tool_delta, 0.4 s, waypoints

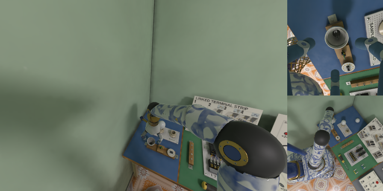R 55 592 344, 0 100 -1, 95 0 32, 76, tips 0 -46 147, 40 23 147, -40 23 147. Base. Camera 724, 0 59 80, 100 0 0

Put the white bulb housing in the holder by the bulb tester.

R503500524500500458501t500500500i501500500m499500500 B500500500
